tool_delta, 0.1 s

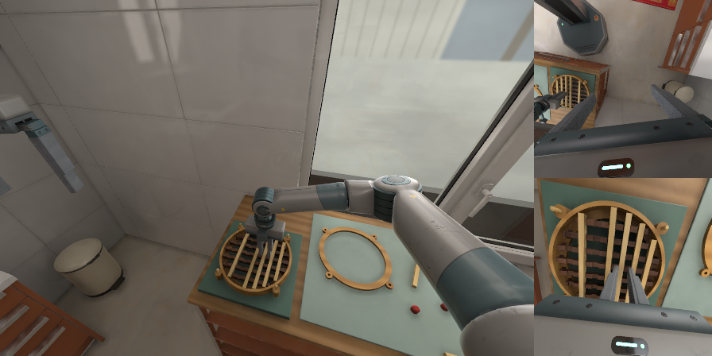R -5 663 430, 0 100 0, 96 0 -27, 21. L -452 242 300, 0 100 0, -100 0 -7, 128. Base. Camera 741, 0 59 81, 100 0 0

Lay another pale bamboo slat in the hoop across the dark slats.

R515556489500500502500 L500500500500500500500 B500500500
